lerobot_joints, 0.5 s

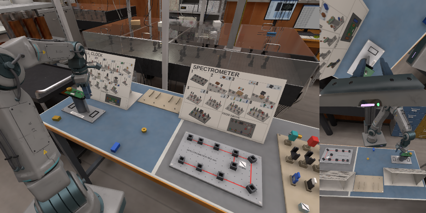R joints -57 20 -47 94 15 73 72, 508 167 151, 0 1 -100, -91 -42 0, 43. Torso joints 424. Base. Camera -78 -333 595, 77 16 -62, 19 -98 -1
{"j1.pos": -56.5, "j2.pos": 19.7, "j3.pos": -46.6, "j4.pos": 93.9, "j5.pos": 15.4, "j6.pos": 73.0, "j7.pos": 72.2, "grip.pos": 39, "t1.pos": 424.0, "forward.pos": 0.0, "left.pos": 0.0, "turn_left.pos": 0.0}

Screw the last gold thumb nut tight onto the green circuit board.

{"j1.pos": -45.2, "j2.pos": 12.1, "j3.pos": -42.5, "j4.pos": 106.9, "j5.pos": 9.3, "j6.pos": 64.7, "j7.pos": 27.3, "grip.pos": 39, "t1.pos": 424.0, "forward.pos": -0.1, "left.pos": 0.0, "turn_left.pos": 0.0}
